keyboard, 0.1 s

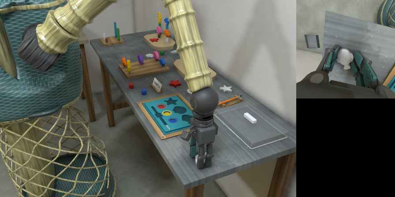R 157 692 745, 1 100 0, -29 0 96, 45. Base. Camera 1497, -2 52 86, 100 4 0

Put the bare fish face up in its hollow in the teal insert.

> r7 x4
